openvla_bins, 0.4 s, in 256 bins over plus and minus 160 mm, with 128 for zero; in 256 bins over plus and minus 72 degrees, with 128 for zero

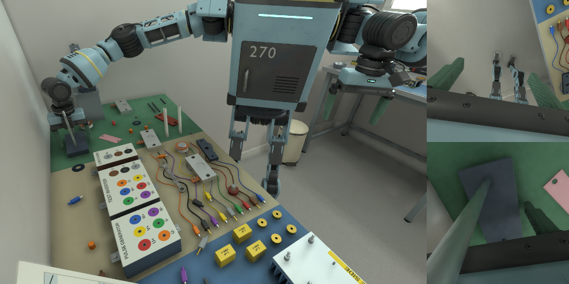R -537 -6 860, -4 82 57, 86 -26 44, 86. L 362 -66 586, -4 82 56, -99 -12 10, 110. Base. Camera 529, 4 -82 -56

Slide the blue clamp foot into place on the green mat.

128 130 129 128 128 128 199 128 128 128 128 128 128 255 128 128 128
